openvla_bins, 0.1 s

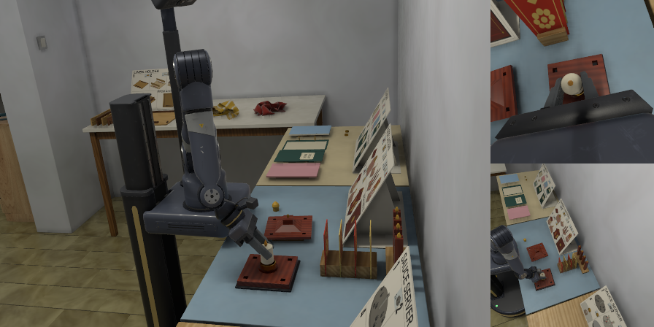R 63 241 1385, 70 70 14, -16 34 -93, 34. Base. Camera 777, -10 -94 -34

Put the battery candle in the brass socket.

128 130 129 128 128 128 1 128 128 128
